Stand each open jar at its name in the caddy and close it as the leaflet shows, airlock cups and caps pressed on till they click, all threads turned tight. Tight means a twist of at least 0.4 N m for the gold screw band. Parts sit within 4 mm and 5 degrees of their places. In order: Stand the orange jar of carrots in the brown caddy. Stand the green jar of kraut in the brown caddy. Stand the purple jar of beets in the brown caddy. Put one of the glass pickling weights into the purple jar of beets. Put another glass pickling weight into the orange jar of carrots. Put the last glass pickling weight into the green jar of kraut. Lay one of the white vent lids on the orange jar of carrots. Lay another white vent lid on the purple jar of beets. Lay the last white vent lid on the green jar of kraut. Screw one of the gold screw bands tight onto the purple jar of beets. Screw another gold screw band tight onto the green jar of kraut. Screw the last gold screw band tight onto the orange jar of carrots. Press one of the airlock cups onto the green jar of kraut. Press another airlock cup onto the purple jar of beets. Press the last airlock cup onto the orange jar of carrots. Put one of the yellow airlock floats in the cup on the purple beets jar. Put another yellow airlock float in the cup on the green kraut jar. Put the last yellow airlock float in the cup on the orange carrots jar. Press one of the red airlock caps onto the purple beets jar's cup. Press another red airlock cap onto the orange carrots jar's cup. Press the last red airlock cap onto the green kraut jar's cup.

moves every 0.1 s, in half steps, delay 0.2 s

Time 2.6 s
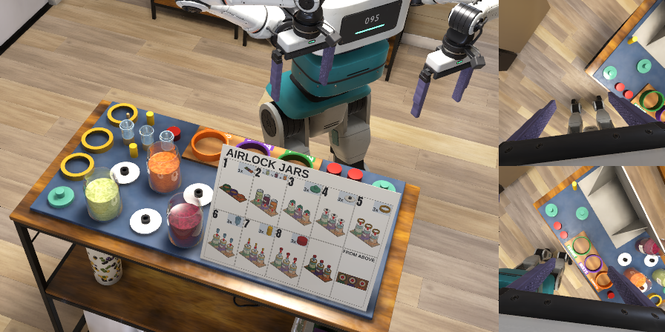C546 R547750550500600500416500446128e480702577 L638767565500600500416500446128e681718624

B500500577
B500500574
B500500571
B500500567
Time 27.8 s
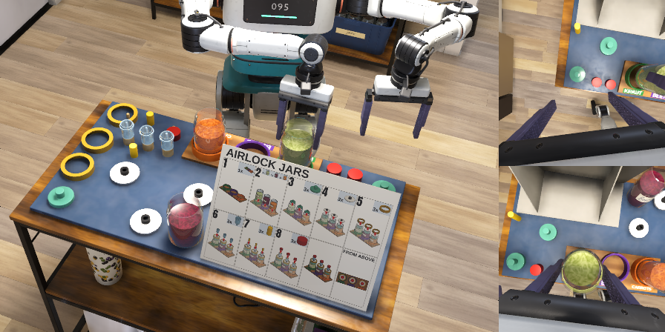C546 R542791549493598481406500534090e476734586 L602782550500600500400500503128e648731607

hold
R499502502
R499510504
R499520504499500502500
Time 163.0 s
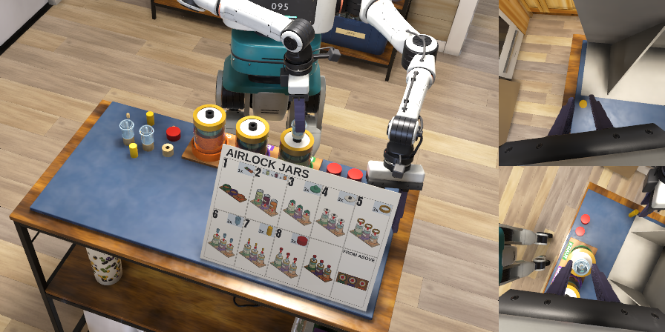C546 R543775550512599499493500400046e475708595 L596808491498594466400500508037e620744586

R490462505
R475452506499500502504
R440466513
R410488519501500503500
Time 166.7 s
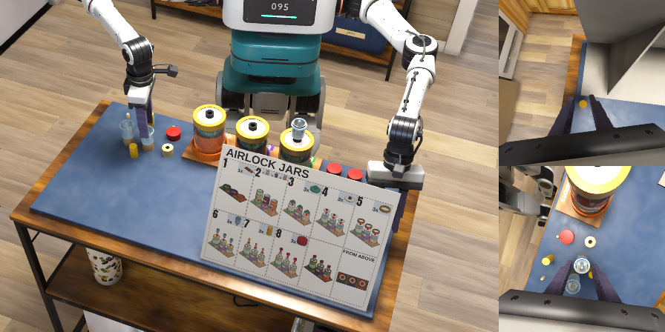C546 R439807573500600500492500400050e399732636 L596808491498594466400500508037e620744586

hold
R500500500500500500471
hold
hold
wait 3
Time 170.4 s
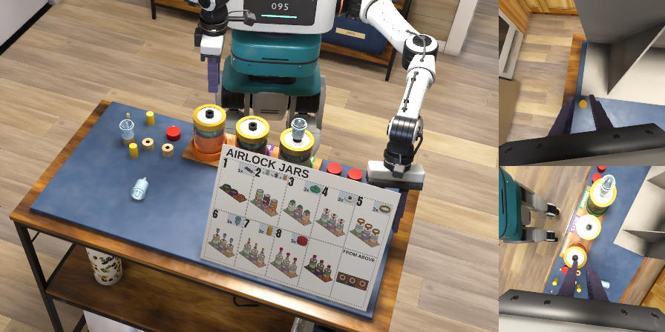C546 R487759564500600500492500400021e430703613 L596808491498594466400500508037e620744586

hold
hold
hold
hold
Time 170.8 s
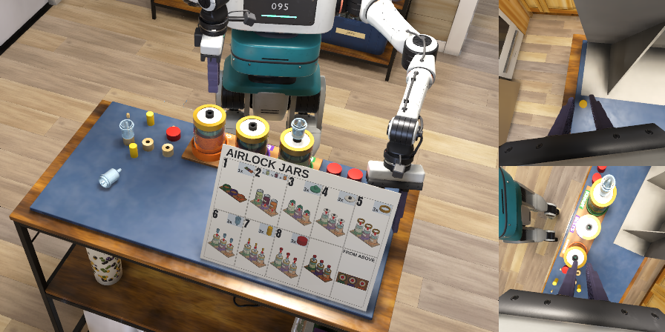C546 R487759565500600500492500400021e430703613 L596808491498594466400500508037e620744586

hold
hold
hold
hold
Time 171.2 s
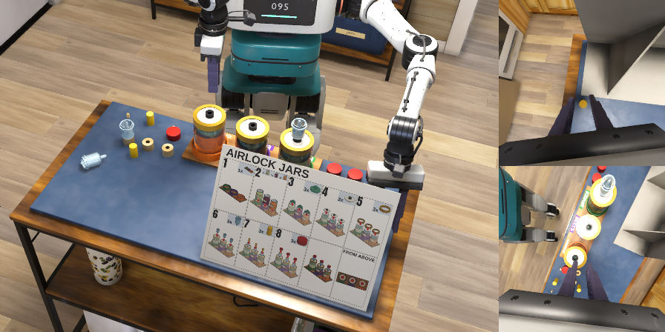C546 R487759565500600500492500400021e430703613 L596808491498594466400500508037e620744586

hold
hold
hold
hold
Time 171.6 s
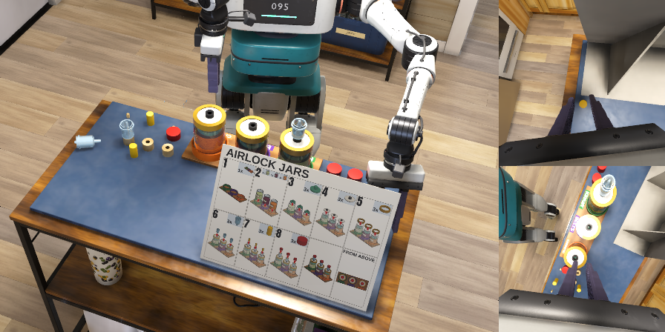C546 R487759565500600500492500400021e430703613 L596808491498594466400500508037e620744586

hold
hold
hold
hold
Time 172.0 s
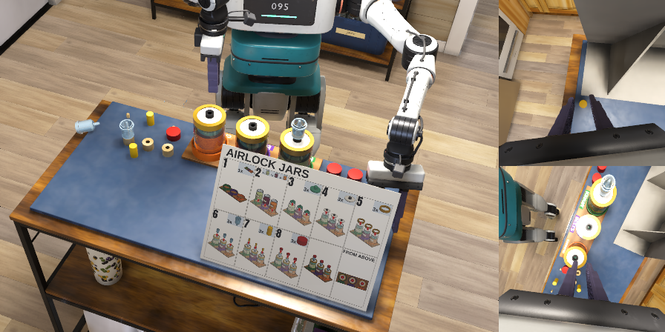C546 R487759565500600500492500400021e430703613 L596808491498594466400500508037e620744586

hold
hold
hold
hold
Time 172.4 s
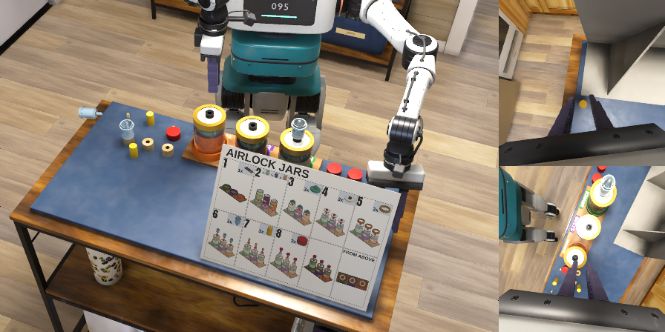C546 R487759565500600500492500400021e430703613 L596808491498594466400500508037e620744586

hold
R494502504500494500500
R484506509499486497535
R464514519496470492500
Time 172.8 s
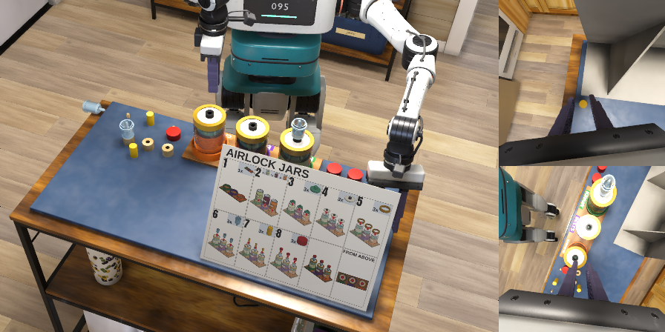C546 R487759565500600500493500400021e430703613 L596808491498594466400500508037e620744586

R443522529495452490500
R423532538491438488500
R413536548489428488500
R408536550488424487500
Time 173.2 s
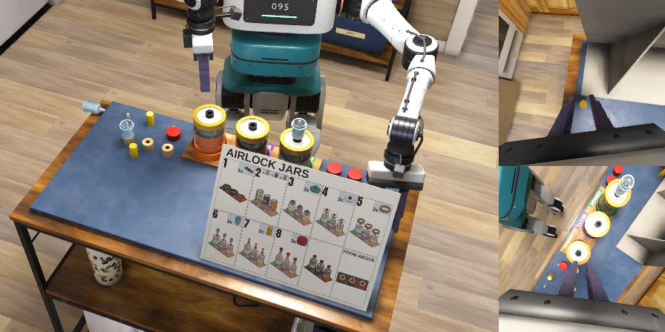C546 R477763570506600498521496402035e414713622 L596808491497594466400500508037e620744586

R408536550483422488500
R409538548481422489500
R409540548480422491500
R409540548475422493500
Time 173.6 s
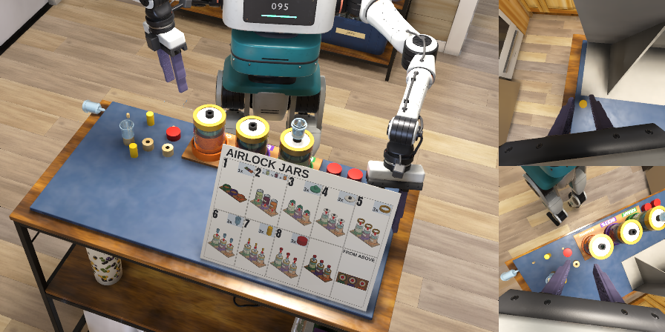C546 R459770579518598493565483426056e400727637 L596808491497594466400500508037e620744586

R409540548473422493500
R408540550470422494500
R409540548466422494500e509568590
R411542549463422496500e515564573
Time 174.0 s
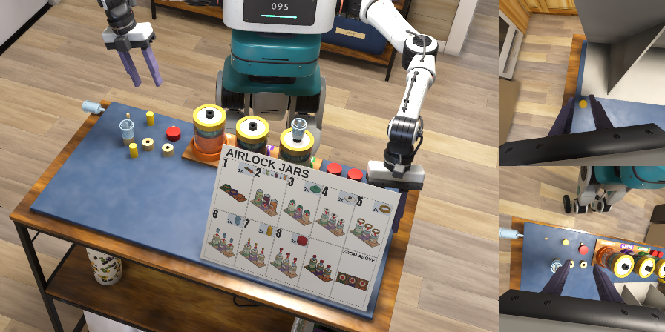C546 R436780591532594489593467487056e393749667 L596808491497594466400500508037e620744586

R411542547461422497500e519558562
R411544547458426498500
R411544547458430498500
R411548547459436496500e511506534
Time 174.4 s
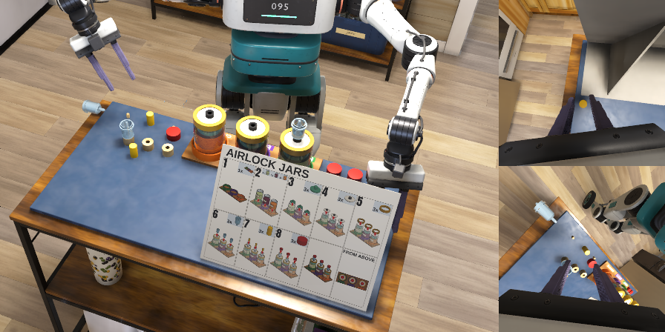C546 R416790602545588484581469550056e397762682 L596808491497594466400500508037e620744586

R414548544459442496500e505482527
R423548538463452497500e498464516
R436546532469464498500e495468502
R459540520481478500500e496486494
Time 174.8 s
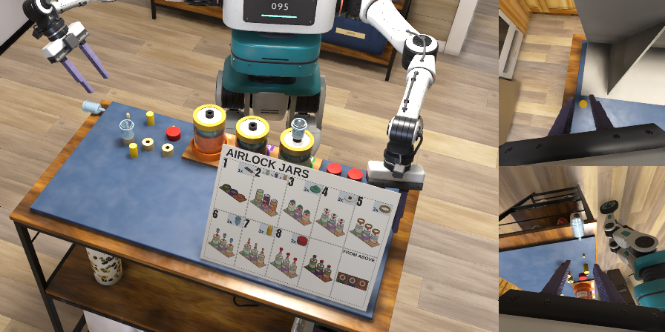C546 R397800612557580480547489588056e399760688 L596808491497594466400500508037e620744586

R481530506491490501500e496498492
R494518500497496503500
R498508499
R500504500
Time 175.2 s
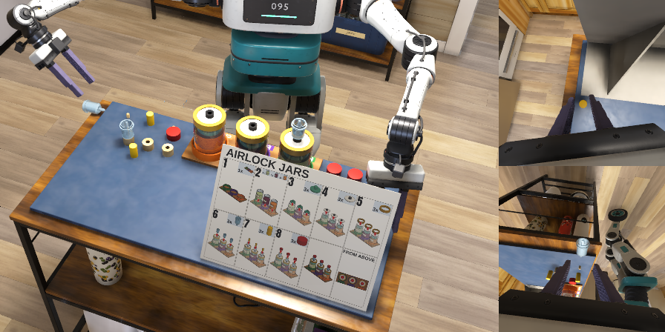C546 R389808616561576478534500594056e398758687 L596808491498594466400500508037e620744586

R500502500
hold
hold
R505504498501500498500
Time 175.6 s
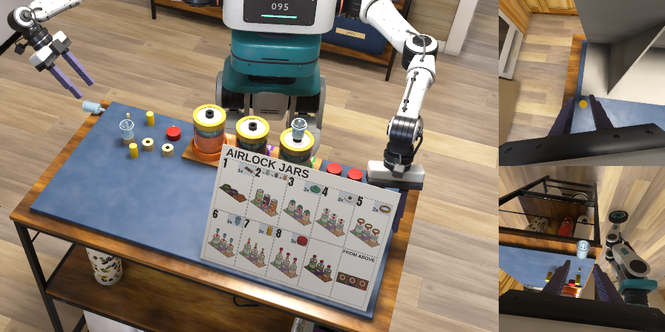C546 R389809616560577478533500594056e398758687 L596808491498594466400500508037e620744586

R513510494499500496500
R520522490498498493500
R525530490497498490500
R522536491497500490500
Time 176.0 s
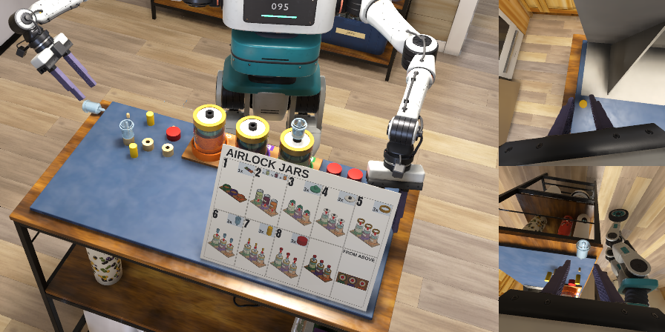C546 R391811615562575478533500594056e398759687 L596808491498594466400500508037e620744586

R516540491496500492500
R508538494
R503530499e499508496
R500518500
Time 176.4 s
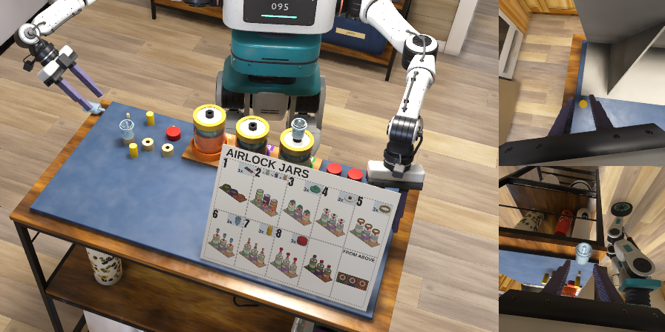C546 R396820613567571477532500595056e398759685 L596808491498594466400500508037e620744586

R500510500
hold
hold
R500500500500500500465
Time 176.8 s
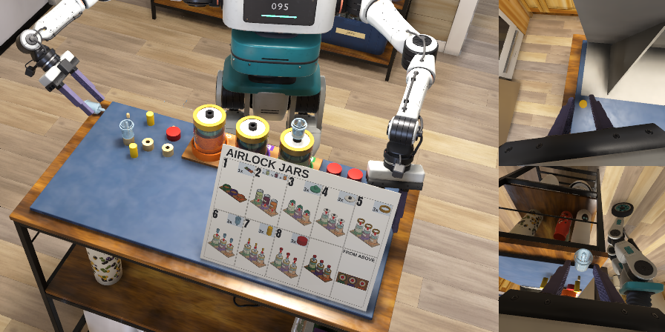C546 R396823613567571477532500595056e398760685 L596808491498594466400500508037e620744586

hold
hold
hold
hold
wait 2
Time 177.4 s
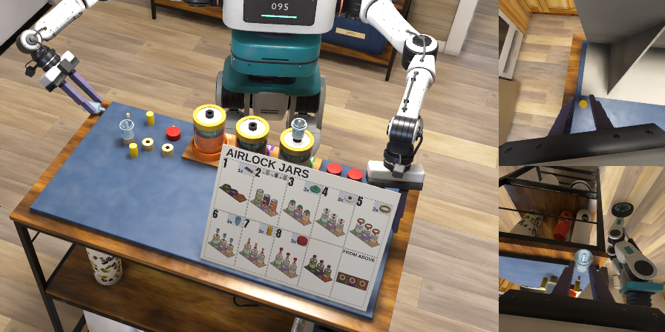C546 R396823613567571477532500595033e398760685 L596808491498594466400500508037e620744586

hold
R500492500
R500482500
R500468500503502499500
R503452499507506498500
R515434495515514495500
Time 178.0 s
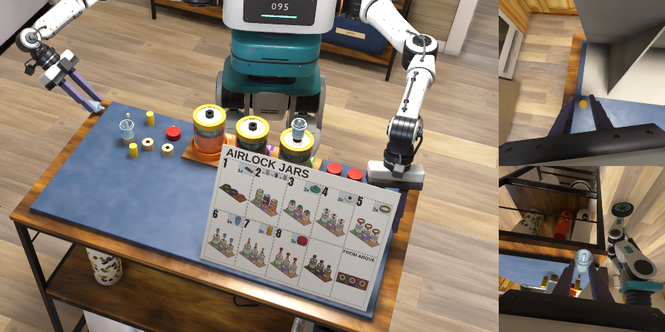C546 R396820613567571477533500595033e398760686 L596808491498594466400500508037e620744586

R527420488525524490500e502496507
R543420481532530488500
R556426473534534487500
R568436469539538486500
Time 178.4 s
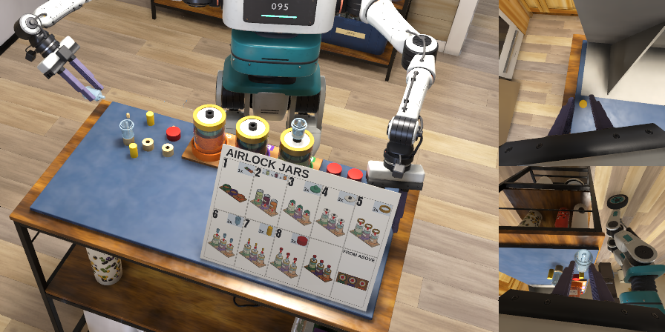C546 R400805611567571478545485588033e398758687 L596808491498594466400500508037e620744586

R573442467541540485500
R578448464544542484500e493490483
R581454463546544484500e493490483
R581460463546546484500e492486476
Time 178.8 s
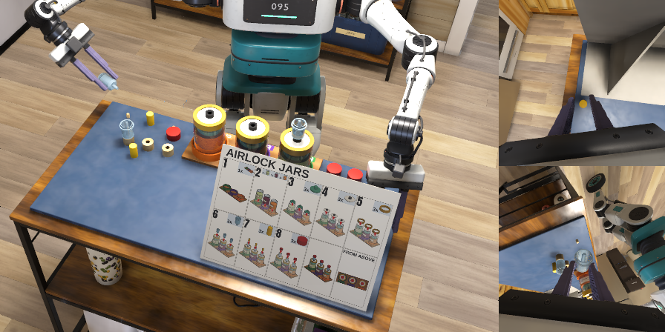C546 R415791604567571480565456562033e397755686 L596808491498594466400500508037e620744586

R581464463548546485500e490484473
R584466462548548485500e490484467
R584470462550548486500e490484463
R584474462550548486500e491484454
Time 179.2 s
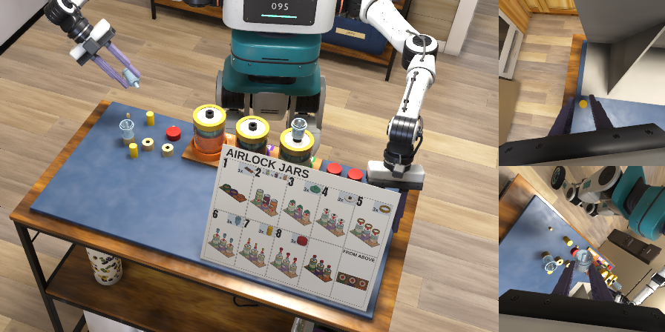C546 R431783597568571482573436524033e396752681 L596808491498594466400500508037e620744586

R584478462549548488500
R584478460549548488500
R584480460549548488500
R586484460549548488500
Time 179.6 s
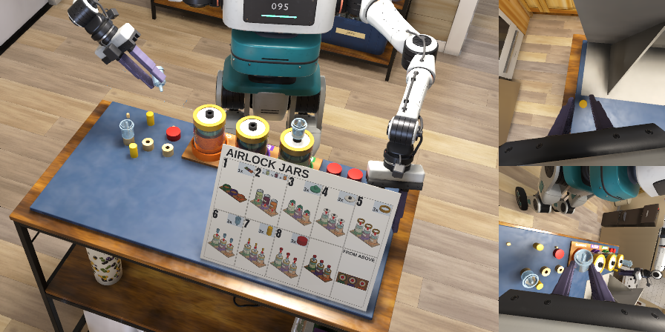C546 R450777589569571485566430471033e394749671 L596808491498594466400500508037e620744586

R589486459549548488500
R589488459548546489500
R589492459546544491500
R589496459543544492500e519474422
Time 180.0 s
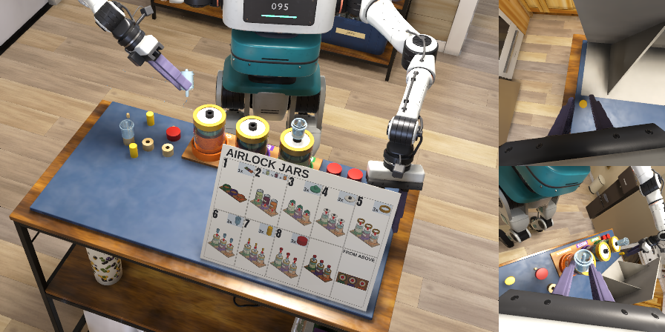C546 R470773580569571487542446427033e394745655 L596808491498594466400500508037e620744586

R589498459543542492500e526468420
R587502457539538492500
R587508459536534494500
R582514461532530494500
